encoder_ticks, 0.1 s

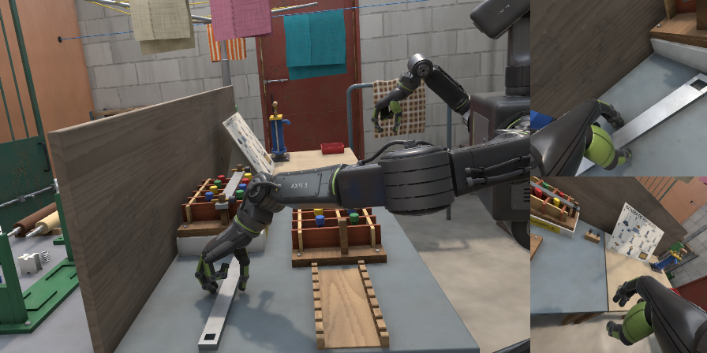R joints 136 105 -91 129 83 -103 38, 297 -449 210, 0 0 -100, 94 -33 0, 34, tips 15 22 124, 24 71 125, 7 71 126, -10 41 66, -21 39 60. L joints 95 48 -105 82 65 -53 55, 623 302 20, 0 0 -100, -99 -16 0, 43, tips 15 -18 125, 23 -76 126, 7 -76 125, -10 -40 66, -22 -39 59. Torso joints 281. Base. Camera 304 1047 436, 27 -93 -24, -96 -26 -9
3592,3243,1008,3520,2989,878,2486,34,15,22,124,24,71,125,7,71,126,-10,41,66,-21,39,60,3124,2596,851,2985,2783,1439,2674,43,15,-18,125,23,-76,126,7,-76,125,-10,-40,66,-22,-39,59,281,0,0,2048

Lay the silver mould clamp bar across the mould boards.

3592,3244,1008,3520,2989,878,2486,34,15,23,124,24,72,125,7,71,125,-10,41,65,-21,39,59,3118,2596,850,2984,2776,1445,2679,43,15,-18,125,23,-76,126,7,-76,125,-10,-40,66,-21,-40,58,281,0,0,2048
